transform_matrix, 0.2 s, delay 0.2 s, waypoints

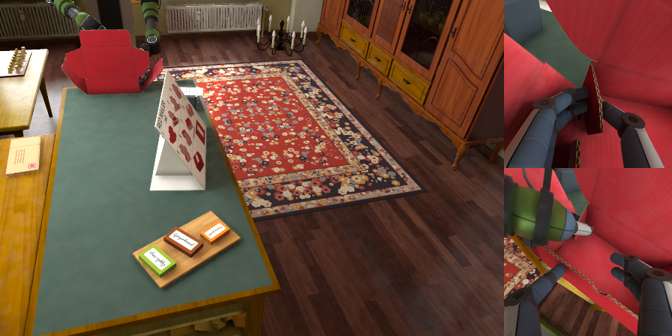R 444 28 81, 75 25 -61, 51 -81 30, 66, tips 0 -42 146, 12 40 147, -12 42 146. L 559 104 38, 82 -14 -56, -5 -99 16, 0, tips 0 8 144, 12 -7 145, -12 -6 144. Base. Camera 2434 101 942, -75 25 -61, 27 96 6
right matrix: 0.421 0.511 0.749 0.444 0.535 -0.807 0.250 0.028 0.732 0.296 -0.614 0.081; gripper: 0.066; thumb: 0.000 -0.042 0.146; index: 0.012 0.040 0.147; middle: -0.012 0.042 0.146
left matrix: 0.576 -0.053 0.816 0.559 0.104 -0.985 -0.138 0.104 0.811 0.164 -0.562 0.038; gripper: 0.000; thumb: 0.000 0.008 0.144; index: 0.012 -0.007 0.145; middle: -0.012 -0.006 0.144
base: 0.000 0.000 0.000

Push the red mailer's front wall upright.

right matrix: 0.423 0.509 0.749 0.442 0.534 -0.808 0.248 0.028 0.732 0.295 -0.614 0.083; gripper: 0.065; thumb: 0.000 -0.041 0.146; index: 0.012 0.041 0.147; middle: -0.012 0.041 0.146
left matrix: 0.562 -0.063 0.825 0.558 0.103 -0.984 -0.146 0.103 0.821 0.167 -0.546 0.027; thumb: 0.000 -0.021 0.126; index: 0.012 0.016 0.133; middle: -0.012 0.016 0.134
base: 0.000 -0.001 0.000
